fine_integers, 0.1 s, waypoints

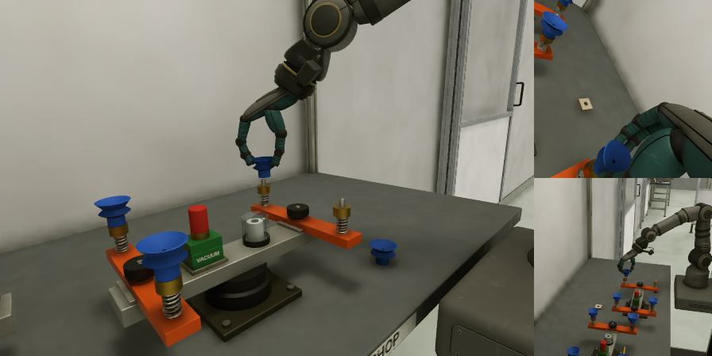R 445 204 161, 3 -1 -100, 89 46 2, 32, tips 13 17 104, 17 61 105, 3 62 105. Base. Camera 58 506 247, 76 -61 -23, -63 -77 -6
44491,20373,16051,16207,26537,141,3172,1265,1706,10416,1737,6081,10507,330,6194,10521,0,0,0

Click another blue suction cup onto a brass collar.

45041,20334,15322,16230,26593,81,1781,1306,3033,10128,1695,5175,10327,355,5684,10408,1,-75,-1
